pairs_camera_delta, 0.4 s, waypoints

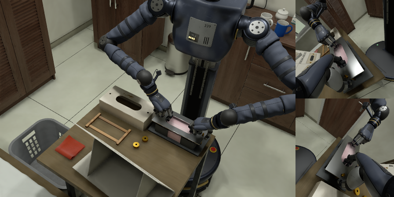R 70 81 1546, -5 72 69, 84 41 -36, 46, tips 15 17 124, 24 78 125, 6 78 125, -10 42 57, -22 41 52. L 245 168 1471, -5 72 69, 83 41 -37, 44, tips 15 -17 124, 24 -76 125, 6 -76 125, -10 -42 58, -22 -42 52. Base. Camera 1974, 5 -73 -69

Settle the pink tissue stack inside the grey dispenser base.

R: position x=+0 y=+3 z=+3 rotation rx=-0.1 ry=+0.0 rz=+0.0 grip=-15 thumb thumb_x=+0 thumb_y=+6 thumb_z=-1 index index_x=-1 index_y=-4 index_z=-1 middle middle_x=+0 middle_y=-4 middle_z=-1 ring ring_x=+0 ring_y=-1 ring_z=+0 little little_x=+1 little_y=-1 little_z=+1 | L: position x=+0 y=+3 z=+3 grip=-15 thumb thumb_x=+1 thumb_y=-7 thumb_z=-1 index index_x=-1 index_y=+4 index_z=-1 middle middle_x=+0 middle_y=+4 middle_z=-1 ring ring_x=+0 ring_y=+0 ring_z=+0 little little_x=+1 little_y=+1 little_z=+1 | base forward=+0 left=+0 turn_left=+0.0
